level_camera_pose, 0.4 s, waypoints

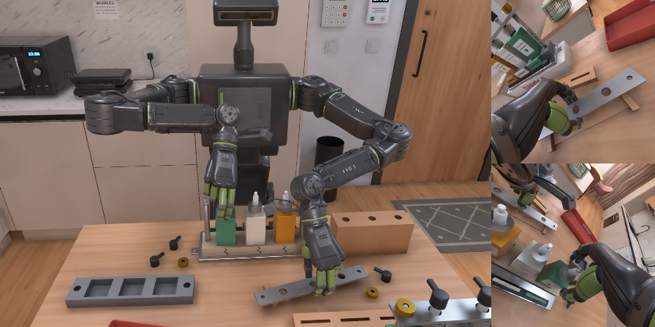R -54 515 742, -16 99 0, 6 1 -100, 65, tips 15 7 124, 24 87 125, 7 88 125, -10 40 66, -21 39 59. L 161 632 599, -3 100 -1, -34 0 94, 33, tips 14 -22 124, 24 -69 125, 6 -70 125, -10 -43 56, -22 -42 51. Base. Camera 664, 0 47 88, 100 0 0
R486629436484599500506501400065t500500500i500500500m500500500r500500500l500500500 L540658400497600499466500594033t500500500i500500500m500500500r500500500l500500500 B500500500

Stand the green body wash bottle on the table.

R486637436484599500506501400050t500508500i500492500m500492500r500501499 L540660400497600499466500594018t502479494i499512497m500509497l501501501
